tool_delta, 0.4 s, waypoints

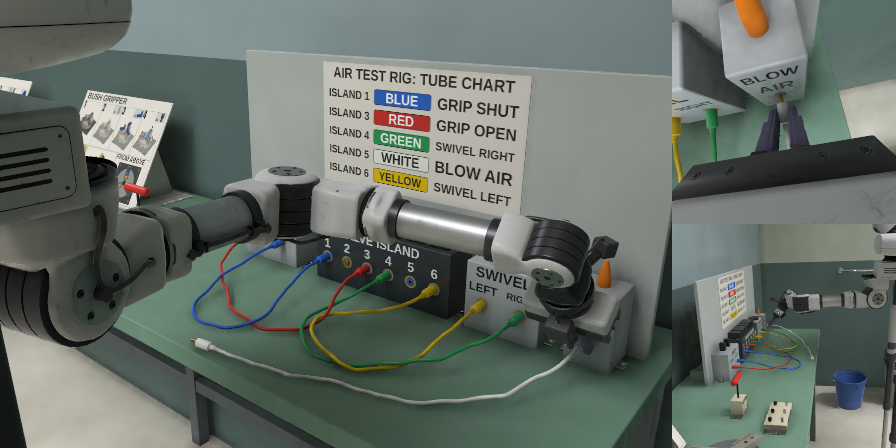R 343 463 824, 39 79 47, 76 1 -65, 13. Base. Camera 521, 0 33 95, 100 1 0

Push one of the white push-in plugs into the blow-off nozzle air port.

R509499506500500500487 B500500500
